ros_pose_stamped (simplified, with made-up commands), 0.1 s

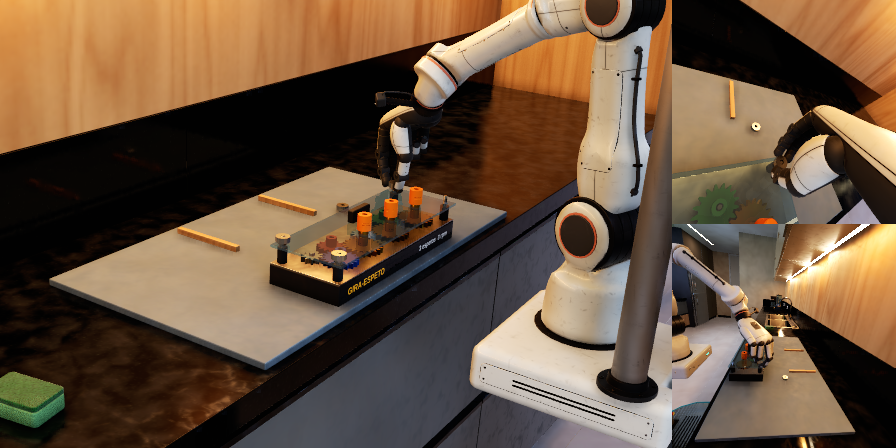R 555 -197 113, 0 0 -100, 78 -62 0, 17, tips 22 48 176, 33 86 178, 9 86 177, -14 57 91, -30 56 82. Base. Camera -362 1471 736, 50 -79 -36, -83 -55 5
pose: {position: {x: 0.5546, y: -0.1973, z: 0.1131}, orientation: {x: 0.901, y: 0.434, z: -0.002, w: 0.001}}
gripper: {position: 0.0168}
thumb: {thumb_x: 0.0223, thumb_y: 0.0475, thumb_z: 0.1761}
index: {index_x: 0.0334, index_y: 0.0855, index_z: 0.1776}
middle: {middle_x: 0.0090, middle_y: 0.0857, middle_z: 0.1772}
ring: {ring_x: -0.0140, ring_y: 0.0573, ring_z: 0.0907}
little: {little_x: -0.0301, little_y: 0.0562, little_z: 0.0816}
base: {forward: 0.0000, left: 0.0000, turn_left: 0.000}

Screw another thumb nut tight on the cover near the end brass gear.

pose: {position: {x: 0.5557, y: -0.1969, z: 0.1146}, orientation: {x: 0.941, y: 0.338, z: 0.002, w: 0.002}}
gripper: {position: 0.0011}
thumb: {thumb_x: 0.0223, thumb_y: 0.0615, thumb_z: 0.1721}
index: {index_x: 0.0324, index_y: 0.0795, index_z: 0.1756}
middle: {middle_x: 0.0090, middle_y: 0.0797, middle_z: 0.1752}
ring: {ring_x: -0.0140, ring_y: 0.0573, ring_z: 0.0867}
little: {little_x: -0.0291, little_y: 0.0572, little_z: 0.0776}
